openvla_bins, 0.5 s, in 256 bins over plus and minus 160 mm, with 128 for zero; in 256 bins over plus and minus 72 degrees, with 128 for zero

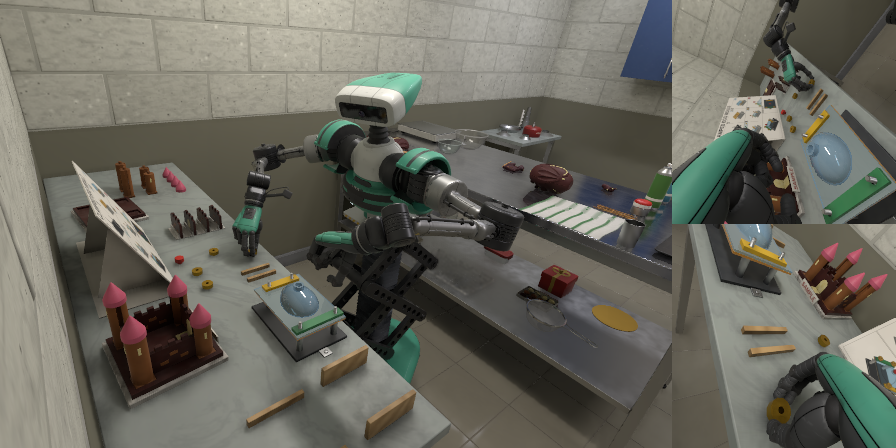R -263 82 1225, -7 89 45, -18 44 -88, 23, tips 16 28 124, 23 65 126, 7 66 125, -10 40 60, -21 40 54. L -31 112 824, -46 84 29, 60 53 -60, 16, tips 17 -26 107, 17 -69 108, 6 -44 74, -10 -40 66, -21 -39 60. Base. Camera 658, 7 -89 -45

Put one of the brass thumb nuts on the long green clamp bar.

135 102 113 127 119 126 21 128 129 128 129 129 127 128 128 128 128 129 126 128 129 125 128 128 128 128 128 128 41 128 128 128 128 128 128 128 128 128 128 128 128 128 128 128 128 128 128
